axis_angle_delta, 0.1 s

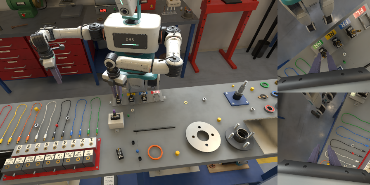R 359 -403 142, 0 0 -100, 88 48 0, 34. L 369 -48 58, 0 0 -100, 25 97 0, 23. Base. Camera 1007 204 797, -67 -13 -73, -16 99 -3

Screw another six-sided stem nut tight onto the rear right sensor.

left position: 0.0 0.0 0.0; rotation: 0.00 0.00 1.00 26.5
base: 0.0 0.0 0.0
